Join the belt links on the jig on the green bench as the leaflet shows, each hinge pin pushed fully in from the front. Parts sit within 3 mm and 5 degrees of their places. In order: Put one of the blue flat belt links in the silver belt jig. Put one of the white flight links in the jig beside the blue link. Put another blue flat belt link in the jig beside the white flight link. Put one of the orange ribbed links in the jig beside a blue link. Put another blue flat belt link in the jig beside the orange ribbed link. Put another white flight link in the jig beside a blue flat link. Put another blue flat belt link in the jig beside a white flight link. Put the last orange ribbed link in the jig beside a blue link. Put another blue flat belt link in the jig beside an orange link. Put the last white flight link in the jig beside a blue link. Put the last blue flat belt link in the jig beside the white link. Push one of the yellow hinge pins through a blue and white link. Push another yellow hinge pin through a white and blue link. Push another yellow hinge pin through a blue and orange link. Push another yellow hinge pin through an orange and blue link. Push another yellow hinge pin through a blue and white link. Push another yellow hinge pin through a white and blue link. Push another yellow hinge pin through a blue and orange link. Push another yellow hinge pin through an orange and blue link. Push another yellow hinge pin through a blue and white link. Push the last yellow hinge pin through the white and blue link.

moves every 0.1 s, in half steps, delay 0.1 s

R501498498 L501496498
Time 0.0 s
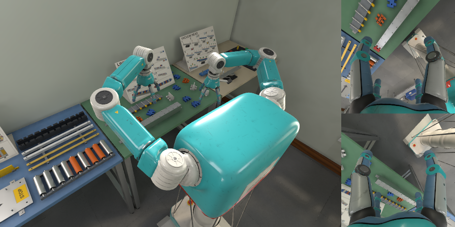C544 R558668467500600500422500438126t500427623i572500623m500572623r428500623e625622491 L473652447500600500579500561126t500573623i573500623m500427623r427500623e447611380

R501496498
Re500504500 Le502504501
Re500508500 Le502508501
R503496499e500512500 Le504512501
Re498514499 L503494499e506514502
Re498518499 Le507516503
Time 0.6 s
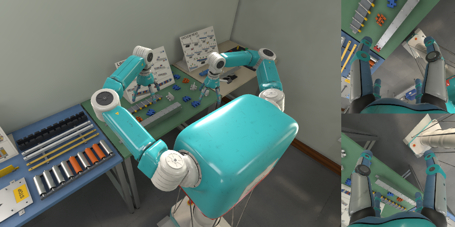C544 R558667467500600500422500438126t500427623i572500623m500572623r428500623e625624491 L473652447501600500579500561126t500573623i573500623m500427623r427500623e447613380

Re496518499 Le508516501
Re496520499 Le508520501
Re496522499 Le507522503
Re494522500 Le509520504
Re494520500 Le507518503
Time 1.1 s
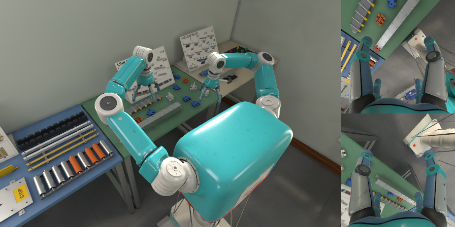C544 R558667467500600500422500438126t500427623i572500623m500572623r428500623e624629490 L473651447501600500579500561126t500573623i573500623m500427623r427500623e449618381

Re496518499 L501498498e507516503
R501498498e496514499 Le506512502
Re498510499 L501500498
hold
hold
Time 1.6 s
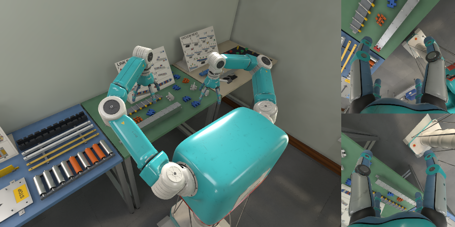C544 R558667467500600500422500438126t500427623i572500623m500572623r428500623e623633490 L473651447500600500579500561126t500573623i573500623m500427623r427500623e451621381

hold
hold
B500500499
B503500494
B507500484
B512500471
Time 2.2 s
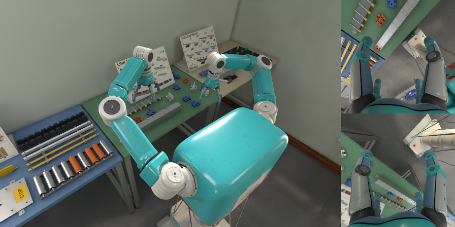C544 R558667467500600500421500438126t500427623i572500623m500572623r428500623e623633490 L473651447500600500579500561126t500573623i573500623m500427623r427500623e451621382

L504498501 B516499460
R502498501 B521497452
R501500502 B525495447
B528494444
B531492446
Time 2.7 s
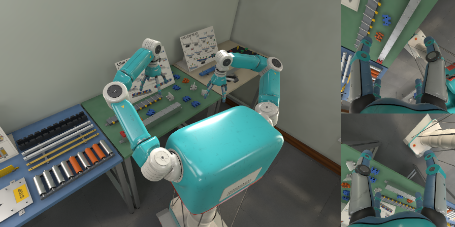C544 R569667473500600500412500453126t500427623i572500623m500572623r428500623e638633485 L483652469500600500589500546126t500573623i573500623m500427623r427500623e449622409

B533489447
L500498502 B535488443
R502498500 B535486441
B536483443
B536481447
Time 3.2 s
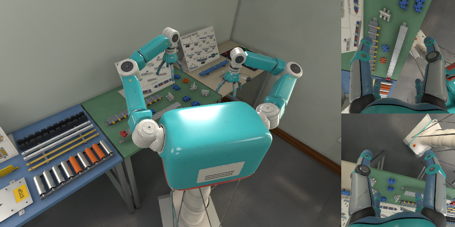C544 R589667481500600500402500480126t500427623i572500623m500572623r428500623e658633473 L505652502500600500598500519126t500573623i573500623m500427623r427500623e455621453

B537479448
B535477451
B532475458
B528474467
B524472476
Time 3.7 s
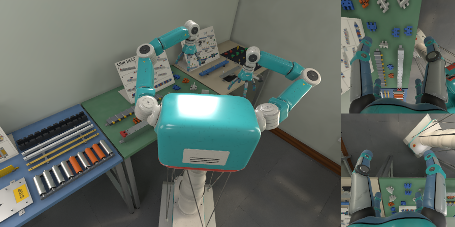C544 R608668485500600500400500506126t500427623i572500623m500572623r428500623e672633459 L532652527500600499600500493126t500573623i573500623m500427623r427500623e472621493

R500498500 B519470485
B514469495
L497496495 B509468505
R497496495 B504467516
B500467524
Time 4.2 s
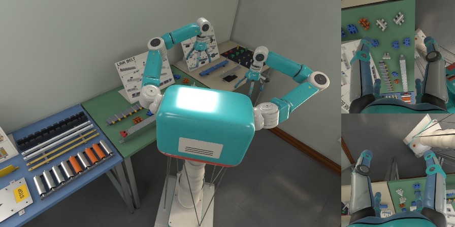C544 R617668487500600500402500518126t500427623i572500623m500572623r428500623e678633452 L546652537500600499598500481126t500573623i573500623m500427623r427500623e482621511

B499468520
L499498498 B498469514
B498470524
B497471528
R497496499 L497498497 B497472535
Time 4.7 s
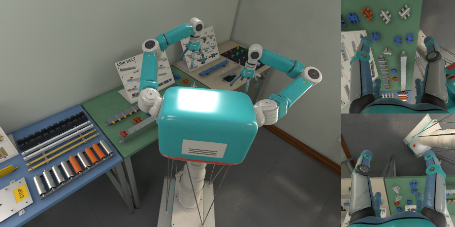C544 R611668493500600500400500509126t500427623i572500623m500572623r428500623e674633465 L536652536500600499600500491126t500573623i573500623m500427623r427500623e474621504

B497473540
R500498500 B497475548
L498498501 B497476556
B497479560
B497481564
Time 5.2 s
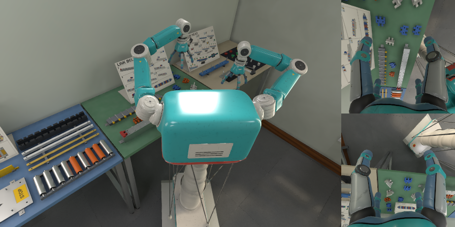C544 R597668502500600500400500491126t500427623i572500623m500572623r428500623e665633485 L515652530500600500600500509126t500573623i573500623m500427623r427500623e461622488

R500498498 L500496498 B497483568
B497486572
B498488576
R500498500 B498491579
R500498500 B499493583
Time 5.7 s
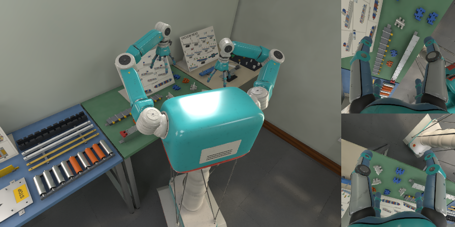C544 R575667509500600500406500465126t500427623i572500623m500572623r428500623e645633512 L488651516500600500594500534126t500573623i573500623m500427623r427500623e447621460

B500496585
B500498585
R500498500 L500498500 B500501587
L501498498 B500504584
B499506581
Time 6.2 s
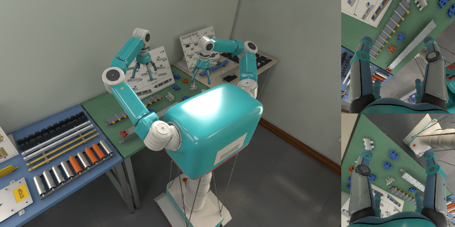C544 R548667512500600500421500438126t500427623i572500623m500572623r428500623e613633536 L463651493500600500579500561126t500573623i573500623m500427623r427500623e440622428

B499509578
B499512575
B499515570
B499517564
B499519558
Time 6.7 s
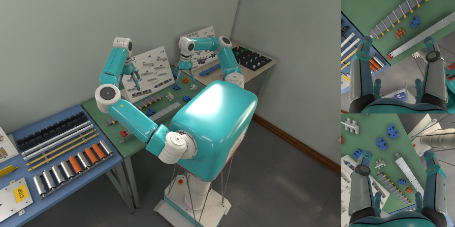C544 R521668509500600500441500419126t500427623i572500623m500572623r428500623e578633549 L446652466501600500559500580126t500573623i573500623m500427623r427500623e442622397

B499522553
B499524550
B501525547
B502526543
B503528530
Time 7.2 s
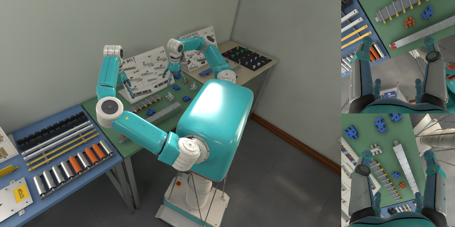C544 R506667503500600500457500410126t500427623i572500623m500572623r428500623e554633552 L440652447500600500544500590126t500573623i573500623m500427623r427500623e448622379

R503498500 B503529520
L506494501 B503530510
R504496499
hold
hold
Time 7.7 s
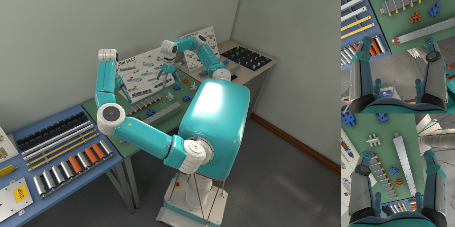C544 R500667500500600500463500407126t500427623i572500623m500572623r428500623e545633553 L437651440501600500538500593126t500573623i573500623m500427623r427500623e451621372

hold
hold
R505498516500498503500t500502500i499500500m500499500r501500500 B500500500
R509498537498494504500t500510500i490500500m500490500r510500500
R516496562497490505500t500512500i488500500m500488500r512500500
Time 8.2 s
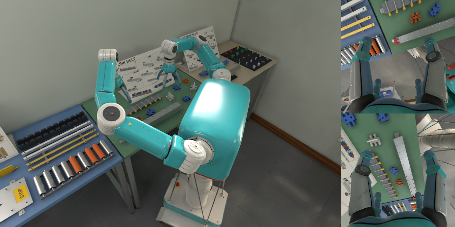C544 R500668501500600500464500407126t500428623i572500623m500572623r428500623e547633553 L437652440501600500538500593126t500573623i573500623m500427623r427500623e451621372

R516498589498488507500t500511500i489500500m500489500r511500500 L505496503
R517500606496486508500t500507499i491500499m500491499r509500499 L501498507
R523498607496484508500t500506500i496500500m500496500r504500500
R523500607496484508500i496500500m500496500r504500500 L505496496
R516510604495482509500t500501501i489500500m500489500r511500500 L501498494
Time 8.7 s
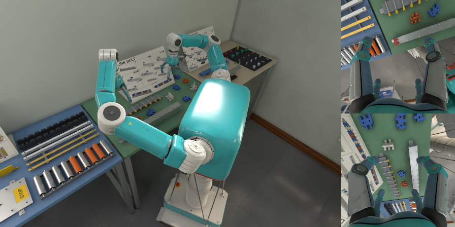C544 R504668524493600496475494403100t500443623i557500623m500557623r443500623e569634558 L438651441501600500538500593126t500573623i573500623m500427623r427500623e451621373

R511532598496484508500t500497500i498500500m500498500r502500500
R514552591496486508500t500502500i494500500m500494500r506500500
R515570577497486505500t500502500i504500500m500504500r496500500 L503496498
R514580566497488505500t500502500e527502496
R508590552498492504500
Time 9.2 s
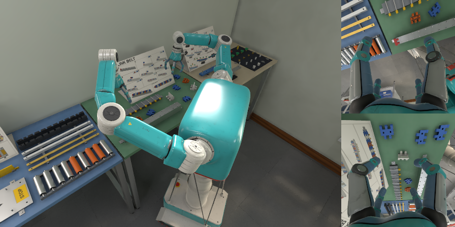C544 R507678549487599489489488401093t500445624i551500624m500551624r449500624e585634557 L437652440501600500538500593126t500573623i573500623m500427623r427500623e451621373

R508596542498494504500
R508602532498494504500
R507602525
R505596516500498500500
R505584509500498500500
